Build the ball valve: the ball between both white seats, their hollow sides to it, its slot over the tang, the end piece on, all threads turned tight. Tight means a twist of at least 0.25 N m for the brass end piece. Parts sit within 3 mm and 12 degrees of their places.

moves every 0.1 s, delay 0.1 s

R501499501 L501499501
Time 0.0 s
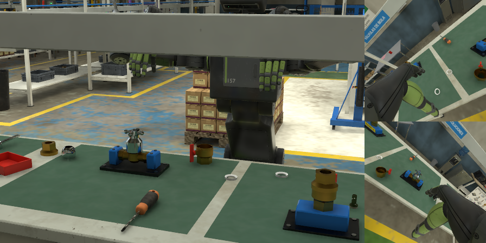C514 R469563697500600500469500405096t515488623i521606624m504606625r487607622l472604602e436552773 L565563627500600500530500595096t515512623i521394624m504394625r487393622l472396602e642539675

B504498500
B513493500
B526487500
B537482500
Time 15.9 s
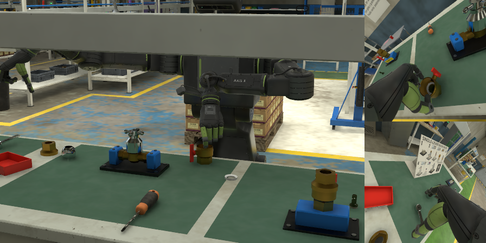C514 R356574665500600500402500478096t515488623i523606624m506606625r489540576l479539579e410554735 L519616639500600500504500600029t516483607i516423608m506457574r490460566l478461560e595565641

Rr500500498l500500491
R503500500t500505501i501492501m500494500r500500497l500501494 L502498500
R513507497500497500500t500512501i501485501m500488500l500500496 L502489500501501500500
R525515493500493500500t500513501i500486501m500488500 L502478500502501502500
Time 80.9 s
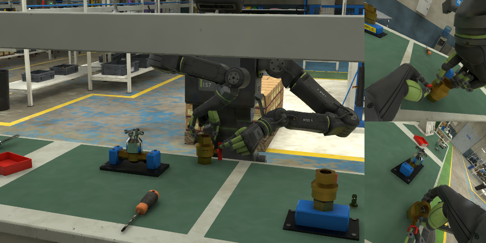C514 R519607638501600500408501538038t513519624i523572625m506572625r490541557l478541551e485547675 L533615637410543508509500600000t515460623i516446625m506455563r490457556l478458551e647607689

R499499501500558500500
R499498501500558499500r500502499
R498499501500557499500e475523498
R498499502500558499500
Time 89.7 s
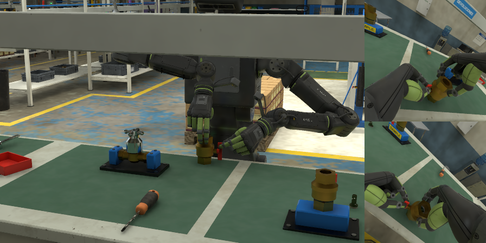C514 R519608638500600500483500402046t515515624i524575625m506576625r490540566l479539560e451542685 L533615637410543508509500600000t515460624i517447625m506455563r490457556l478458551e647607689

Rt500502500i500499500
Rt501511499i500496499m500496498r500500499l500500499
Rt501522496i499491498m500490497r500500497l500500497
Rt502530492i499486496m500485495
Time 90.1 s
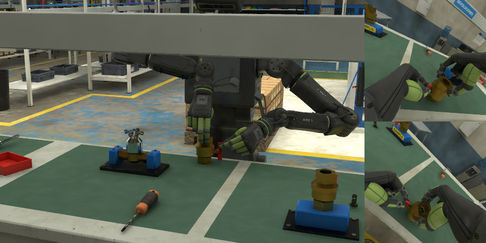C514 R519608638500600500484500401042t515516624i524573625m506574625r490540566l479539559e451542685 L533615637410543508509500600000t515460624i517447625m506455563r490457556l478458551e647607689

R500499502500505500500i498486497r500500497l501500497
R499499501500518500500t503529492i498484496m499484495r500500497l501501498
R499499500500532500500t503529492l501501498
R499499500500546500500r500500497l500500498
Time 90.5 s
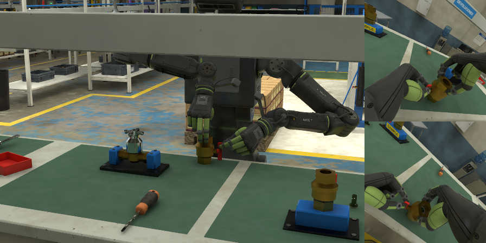C514 R519608638500600500472501404038t515519624i523572625m507573625r490540562l479539556e454542684 L533615637410543508509500600000t515460624i517447625m506455563r490457556l478458551e647607689

R499499500500554500500t503530492l500500498
R499499500500556500500r500501497l500500498e541516485
R499499501500558500500
R499499501500558501500t505531491r500501498l500501498e538513491
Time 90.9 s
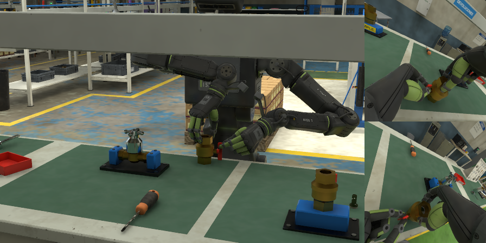C514 R519608637501600500413501450038t514518624i523571625m506572625r490540559l479540553e470546677 L533615637410543508509500600000t515460624i517447625m506455563r490457556l478458551e647607689

R499499501501557501500e537500495
R499499501501557500500r500501498e533491499
R499499501500558500500e528494500
R499499501499558500500e520499500
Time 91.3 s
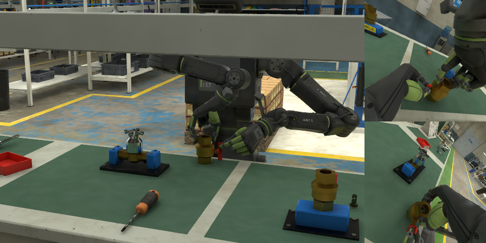C514 R519608638501600501406500534038t514519624i523571625m506573625r490541557l478541551e485547675 L533615637410543508509500600000t515460624i517447625m506455563r490457556l478458551e647607689

R498499501499558500500r499502499l500501500e510505498
R499499501500558500500
R499499501500558499500e479524496
R499499501500558499500
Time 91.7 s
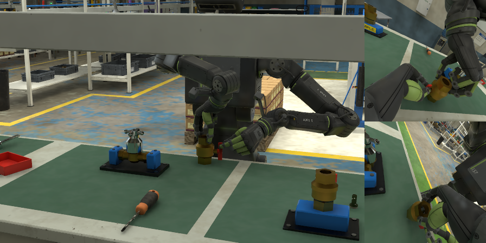C514 R519608638500600500465500594038t515519624i523572625m506573625r490543556l478542551e489548675 L533615637410543508509500600000t515460624i517447625m506455563r490457556l478458551e647607689

R498499501500558499500e454514504
R499499502500558500500
R499499502500558500500
R499498501500558499500
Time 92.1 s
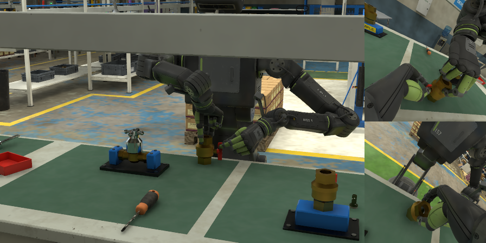C514 R519608638499600500549501587038t515519624i523572625m506573625r490543556l478542551e469555676 L533615637410543508509500600000t516460624i517447625m506455563r490457556l478458551e647607689

R499498501500551499500t502520496i499490498m500490497
R499498502500529499500t500505500i500498500m500497500
R499498501499508499500t500498500i500501500m500501500
R500499500499500499500t501497500i500504500m500503500
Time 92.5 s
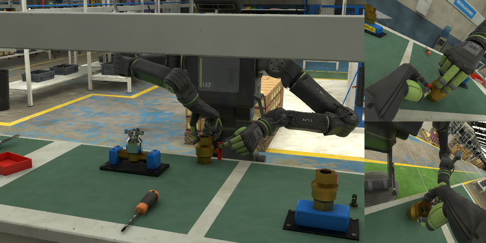C514 R519608639499600501593500537039t514518624i523572625m506573625r490543556l478542551e451553683 L533615637410543508509500600000t516460624i517447625m506455563r490457556l478458551e647607689

R499499500499494499500t501494500i500506500m500506500r500499501l500500501
R498499501499482499500t500493500i500509500m500508500r500498504l501498503
R499499501500469500500t500496500i500505500m500505500r500499503l501497504
R500499500500457501500t500499500r500498506l500499504
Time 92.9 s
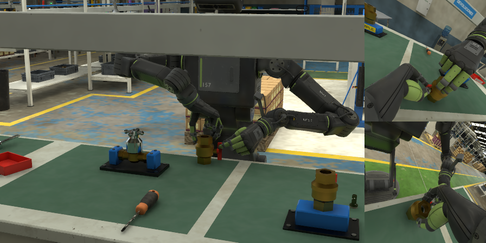C514 R518608638500600500588500548051t515513624i523579625m506579626r490542557l478541552e453554682 L533615637410543508509500600000t516460624i517447625m506455563r490457556l478458551e647607689

R500499500499450500500t500501500r500499504l500500503
R500499501499447500500r500500504l500500503
R499499501499446500500r500500502
R499499501500446501500r500500502e548486497
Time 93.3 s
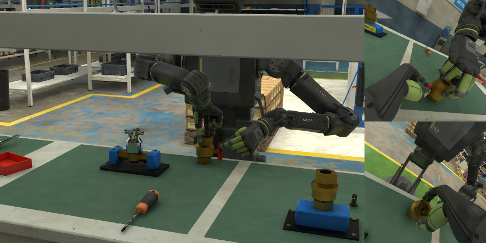C514 R519608638501600499535500594054t515512624i523581625m506582626r490541563l478540557e474555676 L533615637410543508509500600000t516460624i517447625m506455563r490457556l478458551e647607689

R499499501500446501500r500500502l501500501e541476501
R499498501499446501500r500500502l501500501
R498499501499447500500
R498500501500447500500l500500501e498494501 Lt503471486i507533479
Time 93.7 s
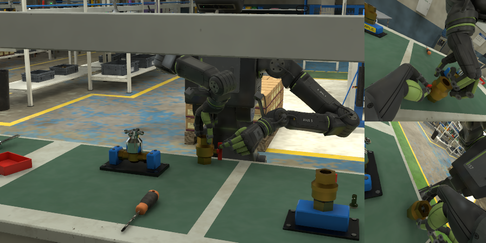C514 R519608638501600500455501589054t515512624i523581625m506582626r490541565l479540558e489548675 L533615637410543508509500600000t516460624i517447625m506455563r490457556l478458551e647607689

R499500501500446500500e487502500
R500499501500447500500e481504500
R500498501499447500500t500505500i500495500m500495500e477500501
R501499501499447500500e474498503
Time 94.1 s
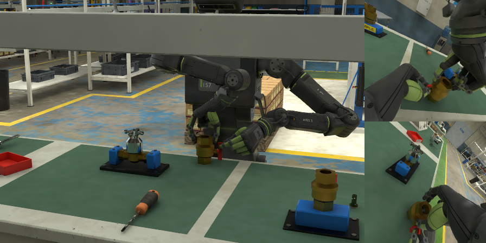C514 R518608638501600500404501528054t515512624i523581625m506582626r490541566l478540559e484547675 L533615637410543508509500600000t515460624i517447625m506455563r490457556l478458551e647607689

R501499501500454500500t500505500i500495500m500495500e474499504
R500499502500473500500t500499500i500495500m500495500
Ri500495500m500495500
R499499501500499500500i500495500m500495500
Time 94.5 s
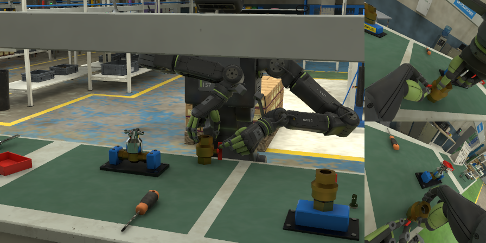C514 R519608638501600500406501466044t515516624i523575625m506576626r490541566l478540559e474546677 L533615637410543508509500600000t515460624i517447625m506455563r490457556l478458551e647607689

Ri500495500m500499500
Rt500509499i500497499m500496498
Rt501522497i499492498m500491497r500500497l501500498
Rt502531493i499487497m500486495
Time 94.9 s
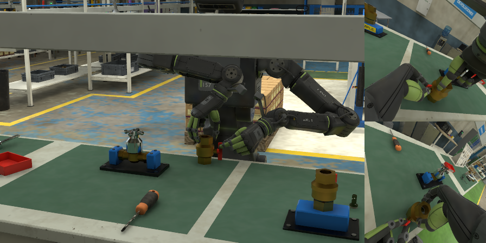C514 R519608637500600500406501465042t515515624i523571625m506573626r490541566l478540559e474546677 L533615637410543508509500600000t515460624i517447625m506455563r490457556l478458551e647607689

R500499501500504500500t503535490i498483496m500483494r500500497l501500497
R499499501500516500500t503535489i498482495m499482493r500500497
R499499501500529500500t504538488i498480494m499479493l501500498
R499499501500540500500t505538487r500500497l500500498e523507496
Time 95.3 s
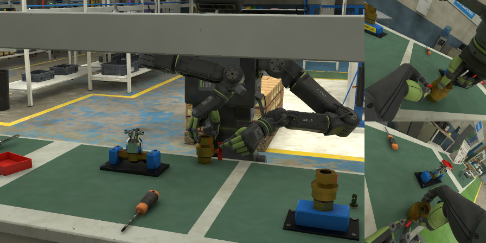C514 R519608637501600500403501475038t514518624i523571625m507572625r490541562l479540556e476547676 L533615637410543508509500600000t515460624i517447625m506455563r490457556l478458551e647607689

R499499501500544500500i498480494l500500498e525499498
R499499501500537500500m499479492r500501497l500500498e521496499
R499499501499529500500t507537487l500501498e515495500
R499499501499527500500e513497500
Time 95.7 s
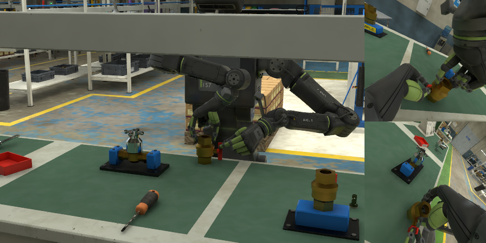C514 R519608638501600500405500532037t512519624i524570625m507573626r490541559l479540554e485547675 L533615637410543508509500600000t515460624i517447625m506455563r490457556l478458551e647607689

R499499501500526500500t509537487r500501498l500501498e512499500
R499499501500526500500
R499499501499526500500e508501499
R499499501499526500500m498478492r499501499l500501499
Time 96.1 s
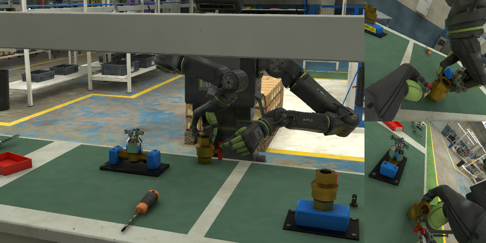C514 R519608638500600500425500566037t514519624i524571625m507572625r490542557l478541552e489547675 L533615637410543508509500600000t515460624i517447625m506455563r490457556l478458551e647607689

R499499501499526500500e503503499
R499499501500526499500
R499499500500526499500
R499499501500526500500e492511499
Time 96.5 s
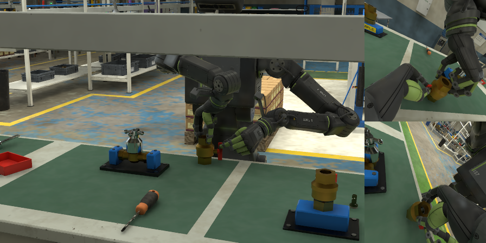C514 R519608638500600500457500590037t518519624i523571625m505571625r490543556l478542551e489548675 L533615637410543508509500600000t515460624i517447625m506455563r490457556l478458551e647607689

R499499501500526500500t502537487m500480492e488513499
R499499501500526500500e484515500
R498499501500525500500
R498499502500525500500t501538487
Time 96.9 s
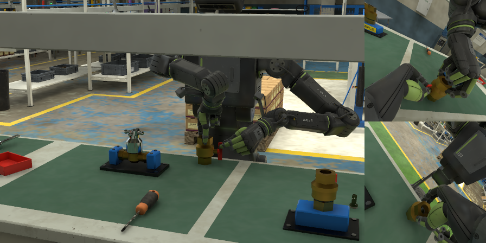C514 R519608638500600500495500600037t518519624i523571625m505571625r489543556l478542551e484553675 L533615637410543508509500600000t515460624i517447625m506455563r490457556l478458551e647607689

R499499502499526500500
R499499502499526500500
R500499501500526500500
R500499500500527499500
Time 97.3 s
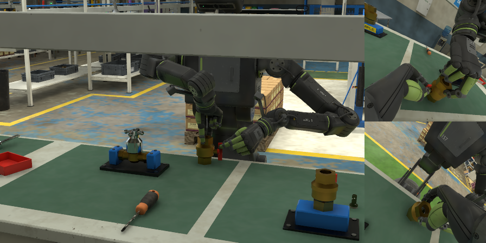C514 R518608638500600500532500595037t512519624i524571625m506573626r489543556l478542551e474554675 L533615637410543508509500600000t515460624i517447625m506455563r490457556l478458551e647607689

R500498500499525499500t510536488m499476491 Lt505473486
R500498499499518500500
R499499501500494500500t515535488m498474490 L500499502500500500500t505476488
L500499502
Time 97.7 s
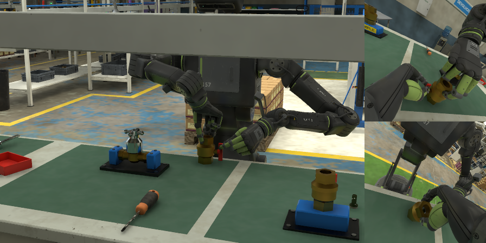C514 R519608639500600501561499580037t507521623i524570625m508575626r489543556l478542551e465554677 L533615636410543507508500600000t515457622i516444626m506455563r490457556l478458551e647607689

Rt515536488i497480494
hold
hold
R499499502500500500500 L499499501
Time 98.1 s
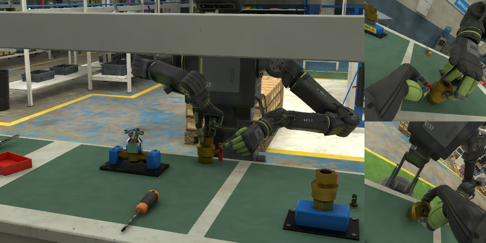C514 R519608639500600502552499586037t511520624i524571625m507574626r489543556l478542551e468554677 L533615636410543507508500600000t515457623i516445626m506455563r490457556l478458551e647607689

Rt513537487
L500499502i508536477
hold
Li507536478
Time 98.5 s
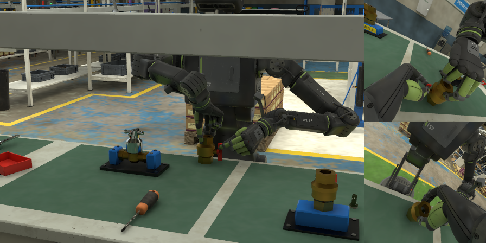C514 R519608640500600502551498586037t514519624i524571625m507573626r489543556l478542551e469554677 L533615636410543507508500600000t515457623i516445626m506455563r490457556l478458551e647607688

R497499499t506520496i499489497m499488496 Lt503488495i504519492
R496499498499500500500t499500500i500499500m500499500 L501499503t500499500i500500501
R496499498499499500500t500498500i500502500m500502500 Lt500502500i500498500
Rt501496500i499504500m500503500 Lt500504500i500497499
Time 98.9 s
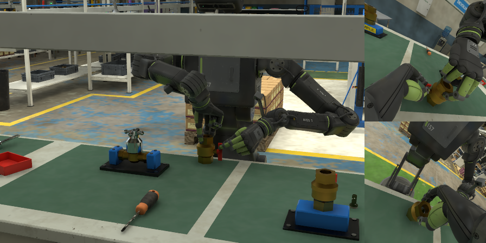C514 R519608640500600502551498586039t514519624i524572626m507574626r489543556l478542551e469555676 L533614636410543508508500600000t514458623i516443626m506455563r490457556l478458551e647607689

R498496500499499500500t502491499i499509499m500508499r500499502l500499501 L504498500t501512500i500492498m500500502r500501502l500501501
R499488501t501491500i499512499m499510499r500499504l501497503 L510494500t500514501i499489499m500500504r501503503l501502505
R498478502t501494500i500508500m499508499l500499504 L516488500t500513501i499490500m500501504r500502506l500501504
R494470504t500499501i500503501m499501500r500499506l501499503 L521481499t500518501i499484500m500503505l501502504
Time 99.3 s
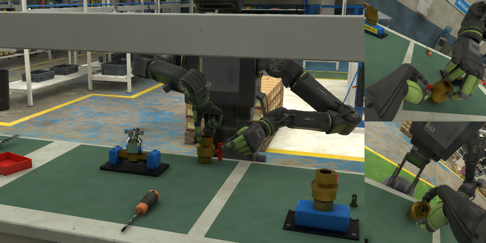C514 R518606639500600501550499587056t515511624i523581625m507583626r490542558l478541552e469553677 L535614636410543507508500600008t515468623i516435625m507455565r490459558l478459553e649604689

R488465506i500499500l501500505 L524475499m500502505r500500503l501502503
R482461508r500499505 L525468499m500500506r500500502l501501503
R480464508m500499500r500500502l500500504 L522468500t500504500r500500502
R484472508r500500502l500500502 L517474500m500499503r500500502l500500502
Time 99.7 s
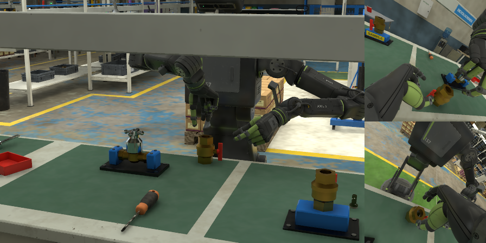C514 R514591641500600501550499587059t515510625i523583625m506584625r490541564l479539558e465546679 L546604635410543507508500600031t515485624i515420625m507458571r490460563l479461557e659588690

R490483505 L510483500r500500502
R495492503 L504492500r500500502l500500501
hold
R500499501
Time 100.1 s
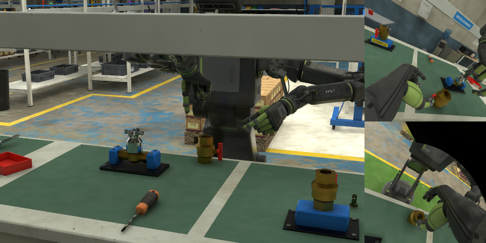C514 R509583642501600501550499587059t515510625i523583625m506584625r490541566l478539560e461542681 L551596635410543507508500600033t515486624i515419625m507457574r490460565l478461559e664574691

hold
L499499502
hold
hold
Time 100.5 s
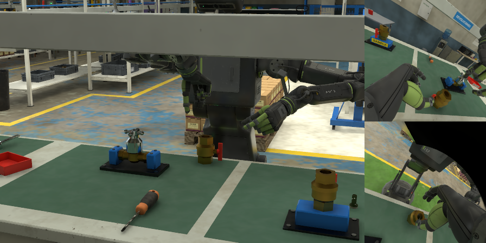C514 R509583642500600501550499587059t515510625i523583625m506584625r490541566l478539560e461542681 L551596635410543507508500600033t515486624i515419625m507457574r490460566l478461559e664575691

hold
hold
hold
hold
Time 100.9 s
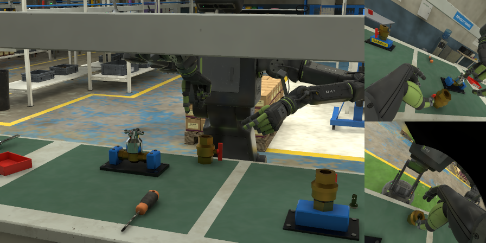C514 R509583642500600501550499587059t515510625i523583625m506584625r490541566l478539560e461542681 L551596635410543507508500600033t515486624i515419625m507457574r490460566l478461559e664575691

hold
hold
hold
hold
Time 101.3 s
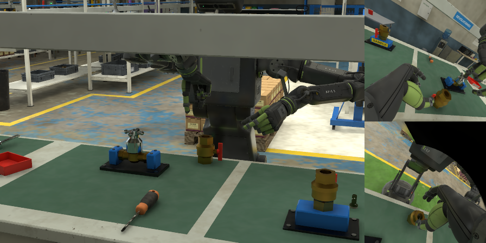C514 R509583642500600501550499587059t515510625i523583625m506584625r490541566l478539560e461542681 L551596635410543507508500600033t515486624i515419625m507457574r490460566l478461559e664575691

done
